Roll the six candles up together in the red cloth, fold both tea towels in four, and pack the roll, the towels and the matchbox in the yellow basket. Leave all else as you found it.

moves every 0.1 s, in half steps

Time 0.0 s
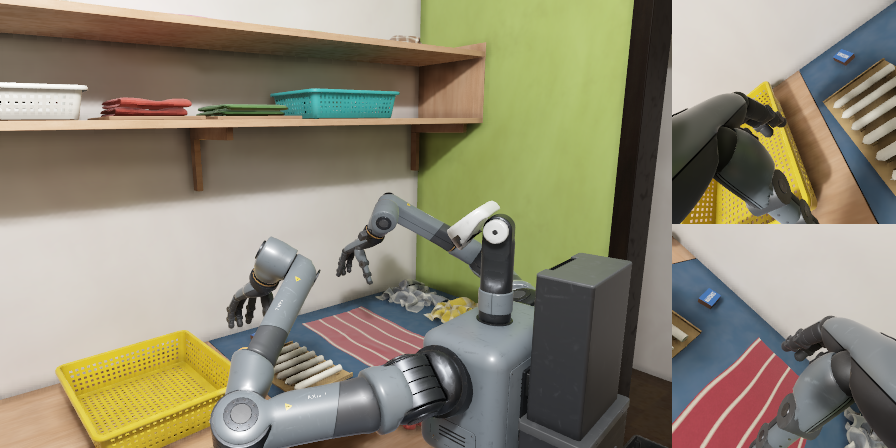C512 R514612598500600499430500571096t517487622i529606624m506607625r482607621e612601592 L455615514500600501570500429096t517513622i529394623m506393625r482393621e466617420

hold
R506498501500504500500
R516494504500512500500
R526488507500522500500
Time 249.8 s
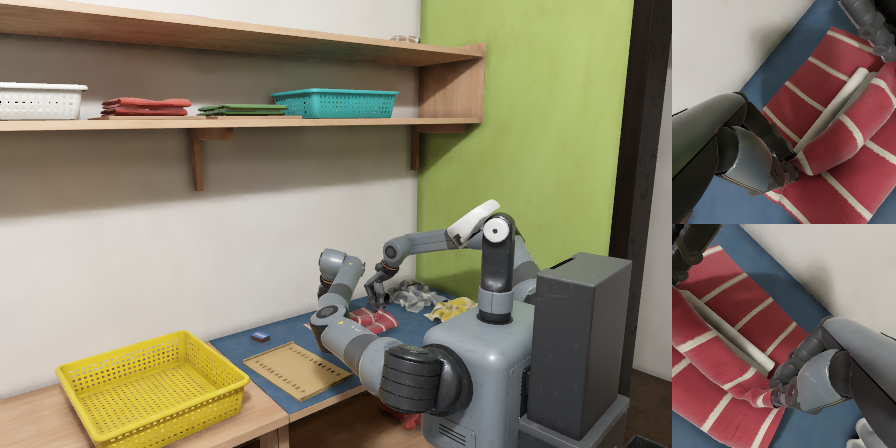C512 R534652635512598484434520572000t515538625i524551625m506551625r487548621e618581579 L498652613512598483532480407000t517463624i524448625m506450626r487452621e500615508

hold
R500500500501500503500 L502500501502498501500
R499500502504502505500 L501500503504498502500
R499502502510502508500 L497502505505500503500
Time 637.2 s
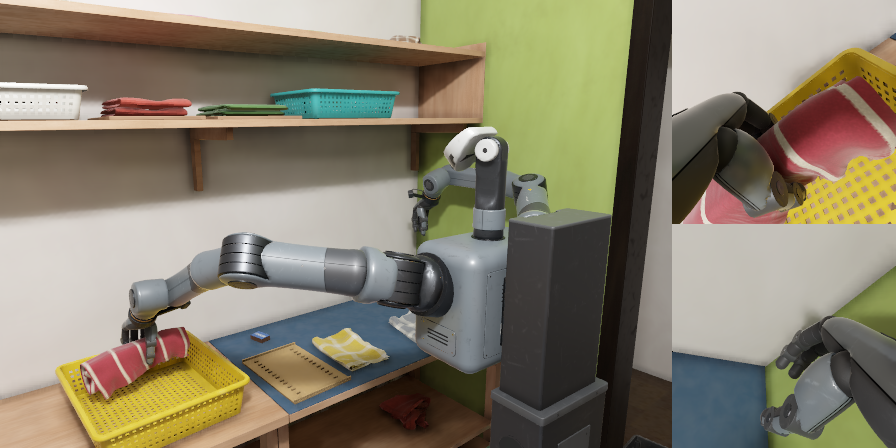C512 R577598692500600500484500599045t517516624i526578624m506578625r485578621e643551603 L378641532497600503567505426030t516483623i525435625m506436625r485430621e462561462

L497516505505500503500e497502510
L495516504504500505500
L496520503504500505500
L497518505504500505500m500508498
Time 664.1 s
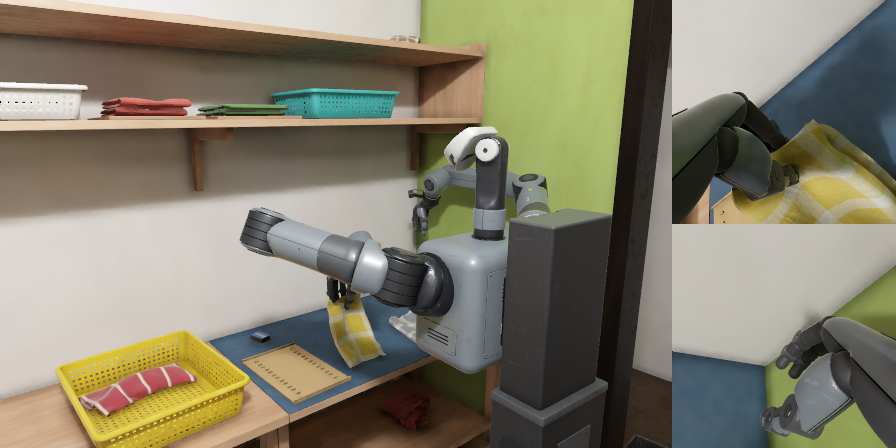C512 R577598692500600500484500599045t517516624i526578624m506578625r485578621e643551603 L506628588500600500559500419002t516465624i524446625m506447626r487452621e465555498

L495460488498494499500
L494462490500494500500
L494462490500492500500
L490464490500492500500
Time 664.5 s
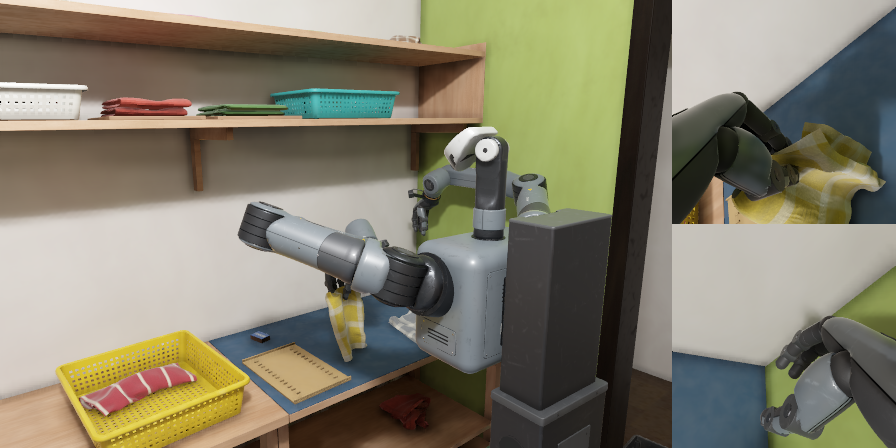C512 R577598692500600500484500599045t517516624i526578624m506578625r485578621e643551603 L505620586500600500562499421002t516465624i524446625m506447626r487452621e465551494

L488466489499490502500
L486470488499490502500e503480486
L483470489500490500500e504480484
L482472488500488500500
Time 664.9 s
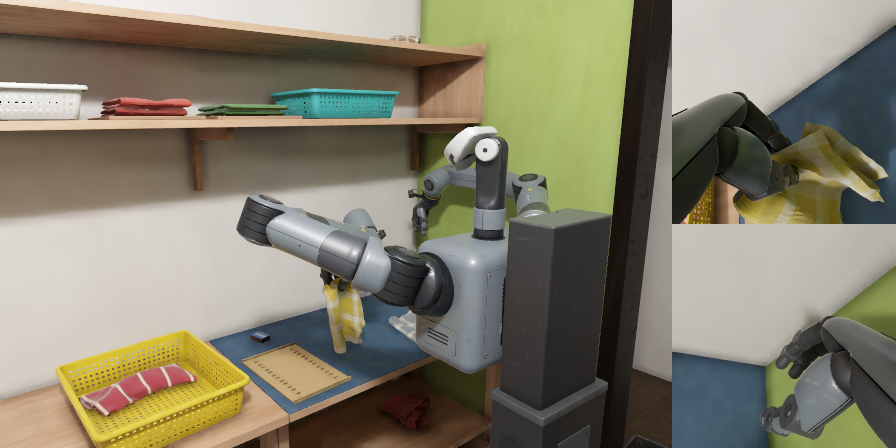C512 R577598692500600500484500599045t517516624i526578624m506578625r485578621e643550603 L501612583500600500568500427002t516465624i524446625m506447626r487452621e466547490

L480472487500486500500
L477474487500486500500
L475474487499486502500
L473476483499486502500
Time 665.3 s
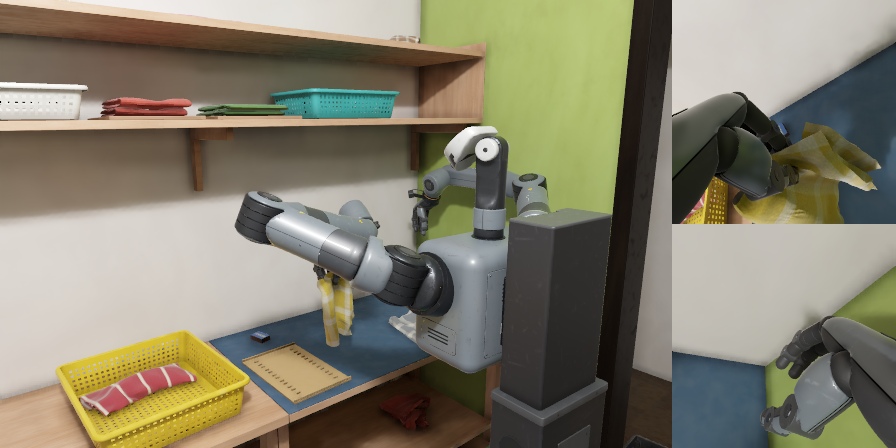C512 R577598692500600500484500599045t517516624i526578624m506578625r485578621e643550603 L497607580500600500575500433002t516465624i524446625m506447626r487452621e466545486

L471478482500486500500
L469478481500484500500
L469478478500482500500
L465480476500482500500
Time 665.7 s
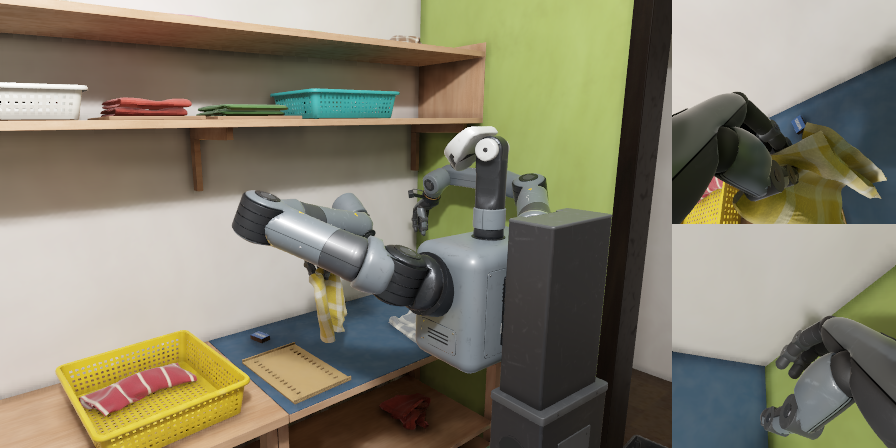C512 R577598692500600500484500599045t517516624i526578624m506578625r485578621e643550603 L490602576500600500583500444002t515465624i524447625m506447626r487452621e466544481

L463480475499484502500
L464480474499484502500
L464482474500482500500
L463484473500482500500e503494470
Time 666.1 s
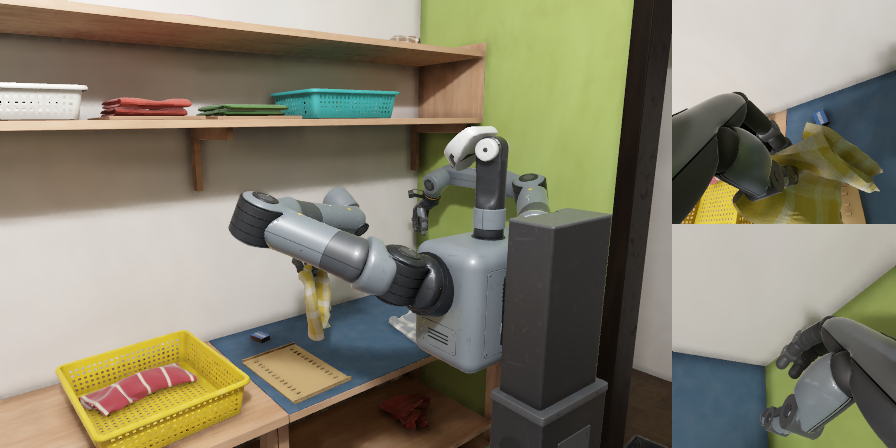C512 R577598692500600500484500599045t517516624i526578624m506578625r485578621e643550603 L482597570500600500589500455002t515465624i524447625m506447626r487452621e466544475

L461484472500482500500
L464484471500482500500
L464486471497482501500
L464486474499482502500t504477492
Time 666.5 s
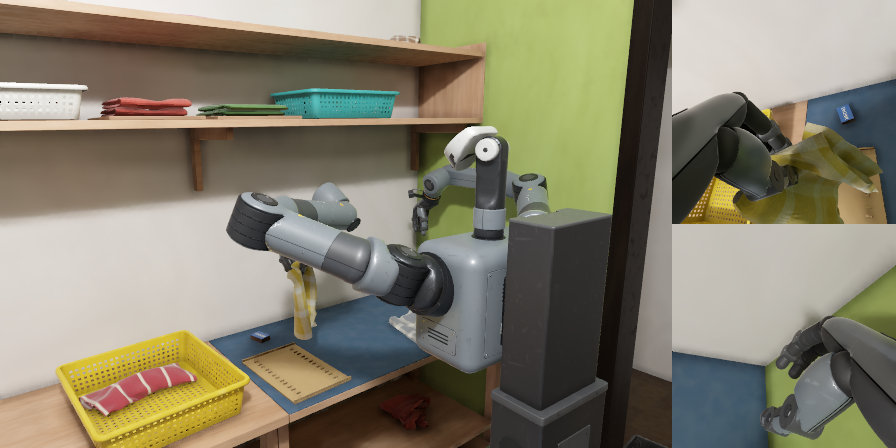C512 R577598692500600500484500599045t517516624i526578624m506578625r485578621e643550603 L473594564500600500595500468002t515465624i524447625m506447626r487452621e466544468

L466486475500482500500
L468488475500480500500
L471490477499480502500
L475492479499482502500
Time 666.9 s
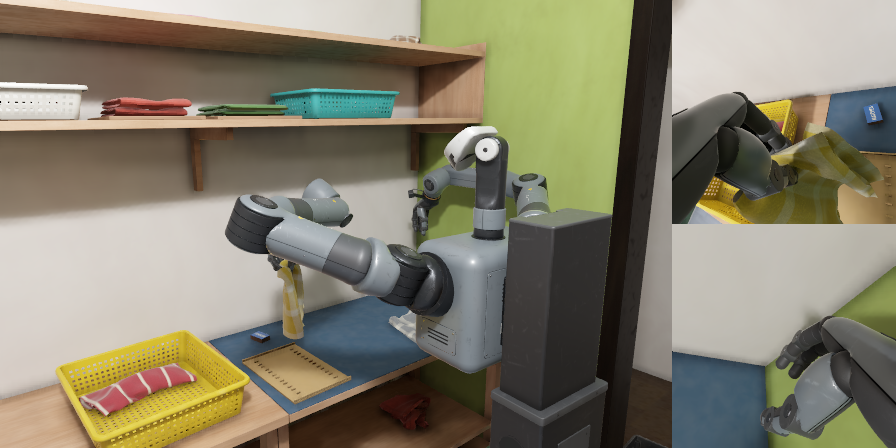C512 R577598692500600500484500599045t517516624i526578624m506578625r485578621e643550603 L467592559500600500598500480001t515465624i524447625m506447626r487451621e467544465

L477492480500482500500
L481494485500480500500t505476491
L484494487500480500500
L489496492499482502500
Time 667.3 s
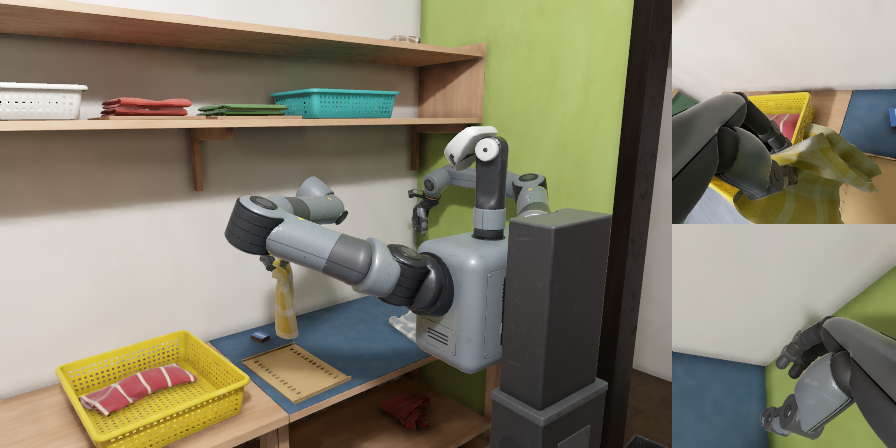C512 R577598692500600500484500599045t517516624i526578624m506578625r485578621e643550603 L462590555500600500600500496001t515465624i524447625m506447626r487451621e467544464

L493496496499484502500
L498498499500490500500
hold
L501500498
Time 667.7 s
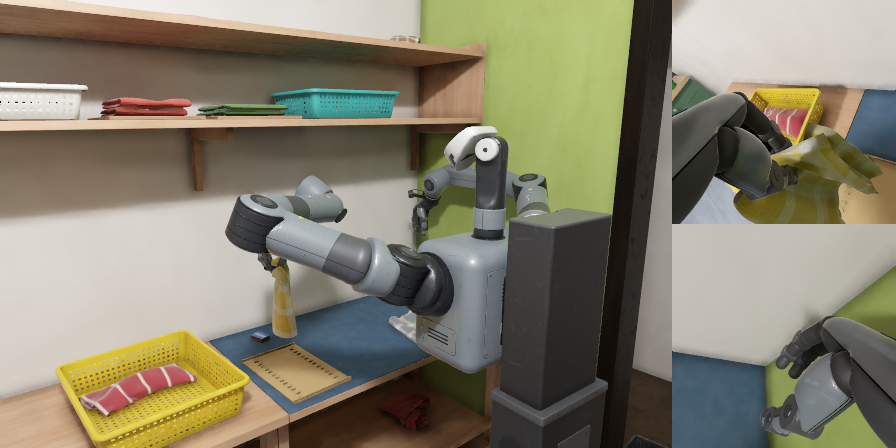C512 R577598692500600500484500599045t517516624i526578624m506578625r485578621e643550603 L461590554500600500600500504001t515465624i524447625m506447626r487451621e467544465

hold
hold
hold
hold
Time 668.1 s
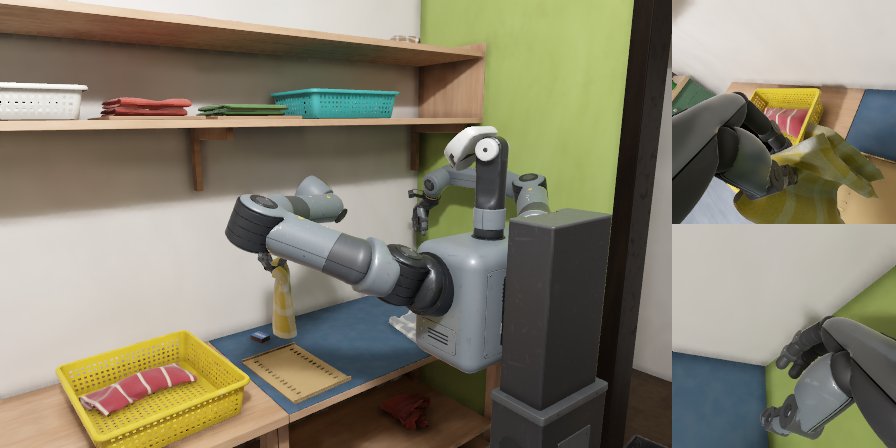C512 R577598692500600500484500599045t517516624i526578624m506578625r485578621e643550603 L461590554500600500600500504001t515465624i524447625m506447626r487451621e467544465

hold
hold
L497500496500492500500
L492498493500486500500
